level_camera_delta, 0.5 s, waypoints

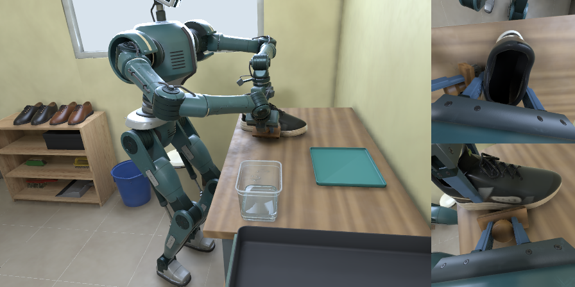R 159 467 1123, 21 71 67, 95 2 -32, 37. L 159 443 1231, 1 100 2, 47 -2 88, 70. Base. Camera 517, -3 42 91, 100 7 0

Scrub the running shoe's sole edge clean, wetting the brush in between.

R395503562517499495463 L498501498499502501491 B500500500
